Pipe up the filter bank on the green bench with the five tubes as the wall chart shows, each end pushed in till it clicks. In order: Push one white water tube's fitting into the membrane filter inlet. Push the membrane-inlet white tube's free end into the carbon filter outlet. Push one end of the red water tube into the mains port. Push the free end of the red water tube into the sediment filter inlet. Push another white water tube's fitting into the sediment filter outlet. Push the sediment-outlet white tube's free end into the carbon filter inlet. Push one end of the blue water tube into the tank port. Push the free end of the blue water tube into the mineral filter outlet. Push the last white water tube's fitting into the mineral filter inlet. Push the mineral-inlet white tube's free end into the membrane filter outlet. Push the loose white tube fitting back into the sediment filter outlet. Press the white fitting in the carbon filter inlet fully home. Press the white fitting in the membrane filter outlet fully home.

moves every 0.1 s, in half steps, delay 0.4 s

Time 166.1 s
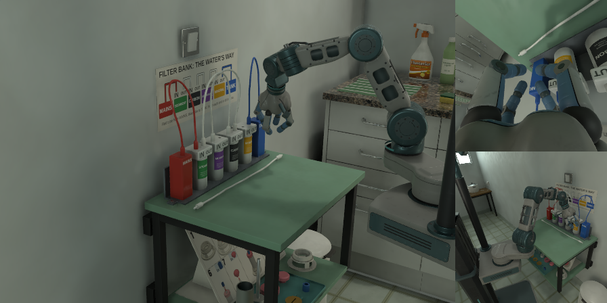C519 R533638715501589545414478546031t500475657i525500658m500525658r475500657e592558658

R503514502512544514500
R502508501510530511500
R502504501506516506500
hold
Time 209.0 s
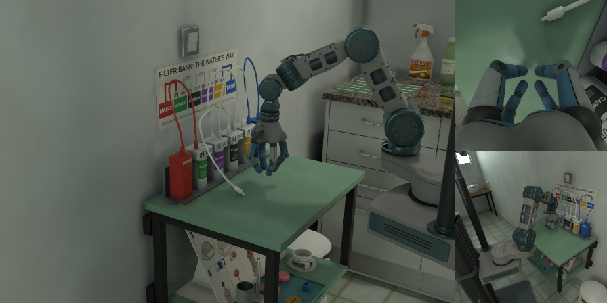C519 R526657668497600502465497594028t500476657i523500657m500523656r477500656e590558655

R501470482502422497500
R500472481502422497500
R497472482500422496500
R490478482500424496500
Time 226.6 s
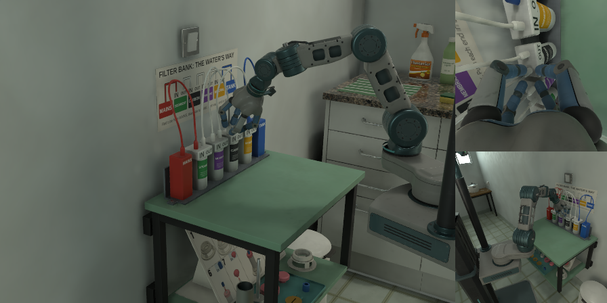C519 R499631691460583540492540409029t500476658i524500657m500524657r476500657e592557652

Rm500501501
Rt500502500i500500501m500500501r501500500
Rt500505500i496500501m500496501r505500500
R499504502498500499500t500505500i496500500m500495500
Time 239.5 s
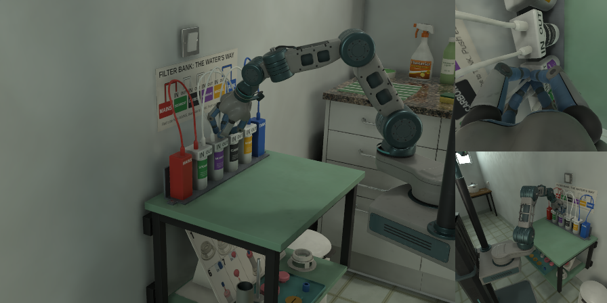C519 R490633682461583539492539408007t500484656i509500656m500510657r483500656e583559647

R501496498t500501497i498500495m500497494r507500494
Rt500488501i518500501m500517500r489500500
Rt500485501i523500502m500522501r486500501
Rt500485502i523500503m500523502r484500502
R500502500500500500500t500493501i511500502m500511502r486500502
Rt500499500r490500501
Ri499500500m500503502r494500501
Rt500501500m500504502
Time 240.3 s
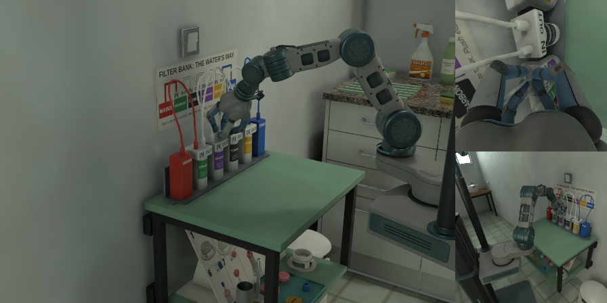C519 R490632682460583539492539408026t500475656i520500656m500520656r478500656e583559647

Ri499500500r499500501
R505494496m500505502r501500500
R512484488r502500500
R528472472r503500500
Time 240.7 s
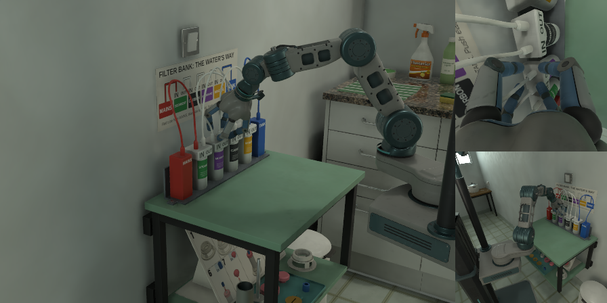C519 R490632682460583539492539408040t500469657i532500657m500528656r465500657e583559647

R544464457m500499500r503500500
R570460444r503500500
R592462436m500498499
R607468438
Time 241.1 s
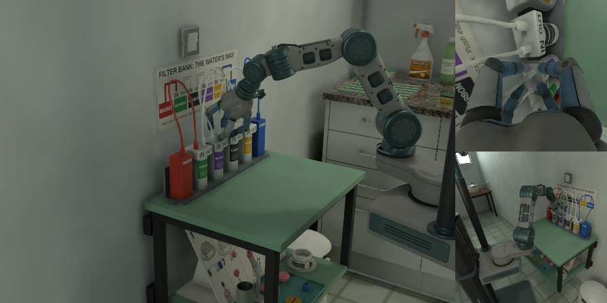C519 R492630681460583539492539408043t500469657i531500657m500532658r465500658e585558646

R616478450501502498500
R619486487502502497500r501500500
R618488528
R604492567500504496500
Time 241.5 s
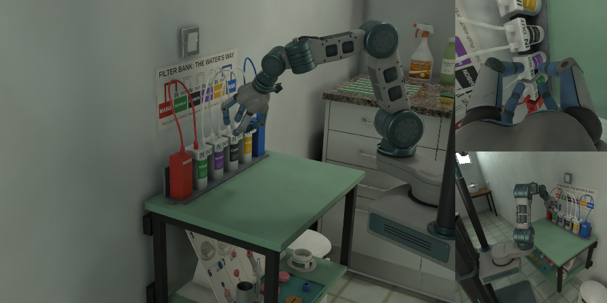C519 R506622669460583539492540408043t500469657i531500657m500531658r468500658e600552644

R589496593503504495500
R577498606
R573498611502502497500
R569498604502504497500
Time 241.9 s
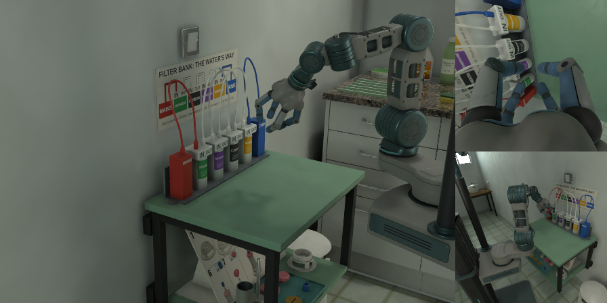C519 R531618666460582541491541409042t500469657i531500657m500530657r469500658e623549648

R561498592
R547498574503502499500
R536498554
R519500527
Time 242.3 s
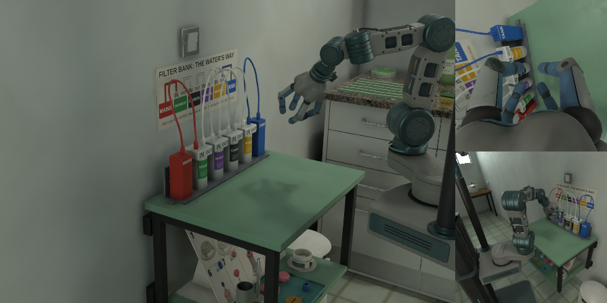C519 R549617688462582543491543410042t500469657i531500657m500530657r469500658e641550652

hold
hold
hold
hold
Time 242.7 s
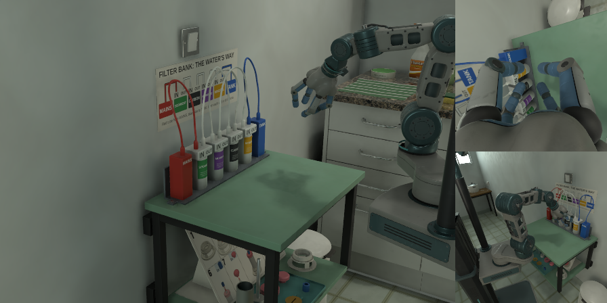C519 R559617704464582544490544411042t500469657i531500657m500530657r470500658e647550650

hold
R500502500
hold
R500502500
hold
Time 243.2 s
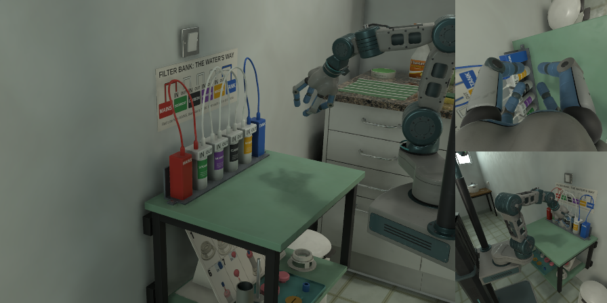C519 R560617705464582545490544411042t500469657i531500657m500530657r470500658e648550650

hold
hold
hold
hold
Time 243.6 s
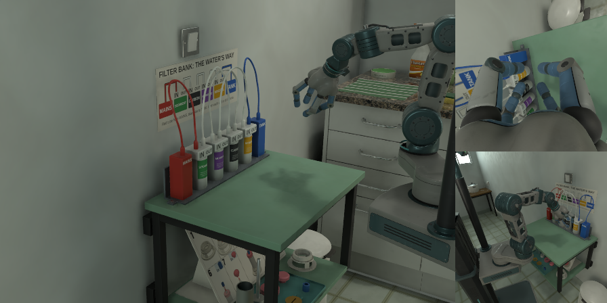C519 R560617705464582545490544411042t500469657i531500657m500530657r470500658e648550650

hold
hold
hold
hold
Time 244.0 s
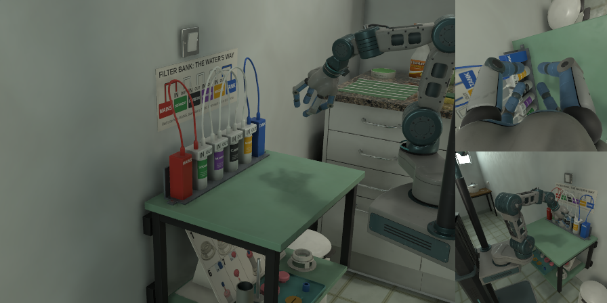C519 R560617705464582545490544411042t500469657i531500657m500530657r470500658e648550650

hold
hold
hold
hold
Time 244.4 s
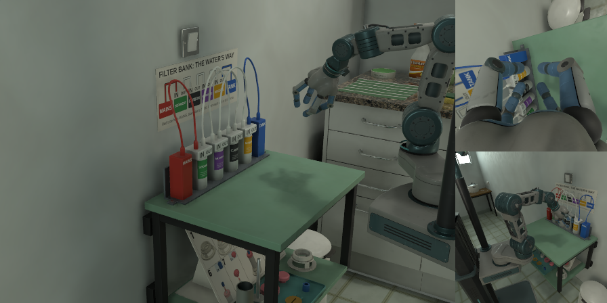C519 R560617705464582545490544411042t500469657i531500657m500530657r470500658e648550650

done
